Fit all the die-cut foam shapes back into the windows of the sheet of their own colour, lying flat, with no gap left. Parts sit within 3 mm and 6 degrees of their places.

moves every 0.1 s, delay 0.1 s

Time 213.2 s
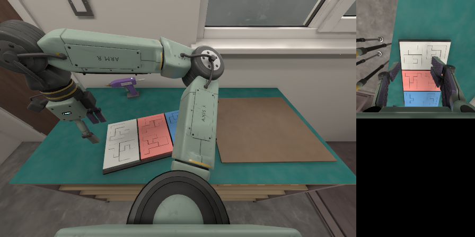C550 R434582306500600500473500596073e519543330 E500550

done
